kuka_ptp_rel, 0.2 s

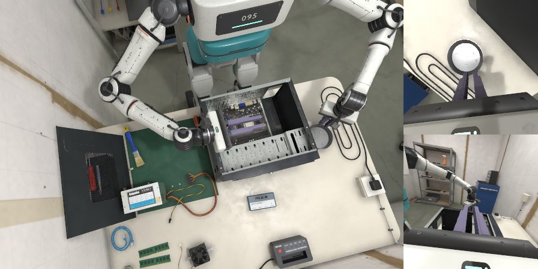R joints 52 52 -56 104 -39 49 -73, 444 -29 1046, -1 99 -14, 100 1 0, 18. L joints 63 59 -82 98 -111 77 2, 464 343 764, 7 7 -100, -63 -77 -10, 15. Torso joints 344. Base. Camera 609 -259 1802, -22 5 -97, 24 97 -1

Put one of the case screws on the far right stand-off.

L: PTP_REL {A1 0.22, A2 -1.89, A3 1.08, A4 -3.30, A5 2.46, A6 2.17, A7 5.22}
